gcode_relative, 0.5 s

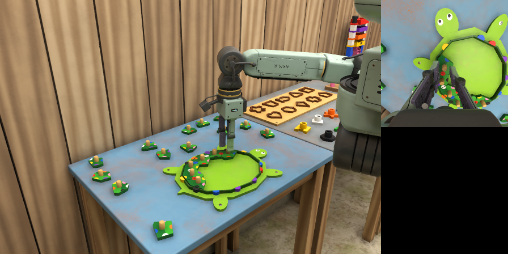R 635 -64 53, 0 0 -100, -90 43 0, 23. Base. Camera 28 551 497, 72 -56 -41, -63 -78 -3

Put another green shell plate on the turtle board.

G91 G1 X71.1 Y-9.2 Z12.7 A0.0 B0.2 C26.5 S22.7
